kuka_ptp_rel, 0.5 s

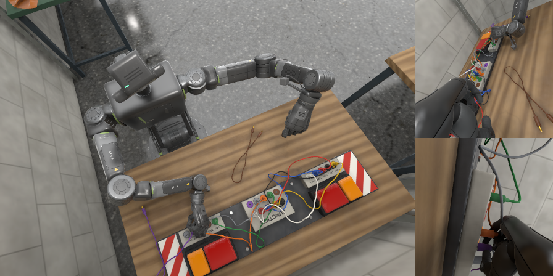R joints 104 1 -118 84 20 -99 54, 641 -58 887, 48 -81 -34, 87 40 29, 0, tips 11 37 105, 18 57 108, 7 45 63, -10 43 56, -22 42 51. L joints 84 82 -37 87 110 -99 -33, 416 473 1043, 0 0 -100, -70 71 0, 15, tips 17 -25 106, 17 -68 108, 6 -43 75, -10 -40 66, -21 -39 60. Torso joints 181. Base. Camera 552 89 1781, -30 10 -95, 41 91 -4

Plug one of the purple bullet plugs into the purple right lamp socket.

R: PTP_REL {A1 2.21, A2 -1.06, A3 1.47, A4 -1.70, A5 5.74, A6 0.77, A7 -9.89}
L: PTP_REL {A1 -0.15, A2 0.20, A3 -0.02, A4 0.12, A5 0.16, A6 0.15, A7 -0.07}
